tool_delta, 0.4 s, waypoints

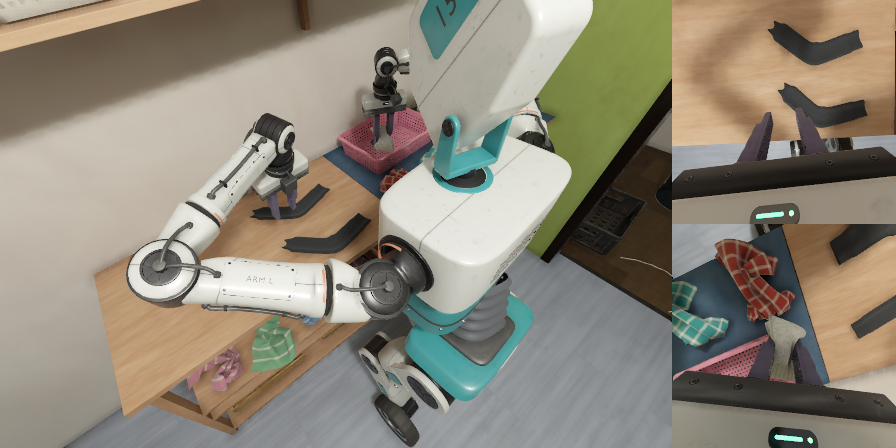R 105 596 885, -1 100 4, -99 0 -13, 27. L -186 550 547, -17 97 19, 75 0 66, 40. Base. Camera 773, -7 75 66, 100 9 0

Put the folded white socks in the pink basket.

R347522547496490453499 L500500500500500500501 B500500500
